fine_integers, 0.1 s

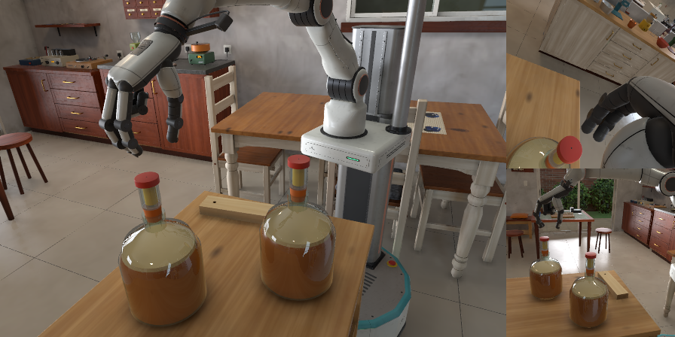R 860 13 1191, 1 0 -100, 100 -9 1, 61, tips 21 26 177, 34 108 178, 9 108 178, -14 57 93, -30 56 84. Base. Camera 1199 583 1426, -66 -61 -43, -66 75 -4
85950,1310,119081,23161,21123,129,6087,2079,2580,17684,3380,10787,17772,883,10808,17796,-1398,5724,9348,-3029,5554,8418,0,0,0

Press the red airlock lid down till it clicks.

82393,1012,121111,23179,21141,78,6586,2086,2259,17684,3377,10941,17765,879,10936,17791,-1405,5718,9342,-2992,5557,8434,-1,0,0
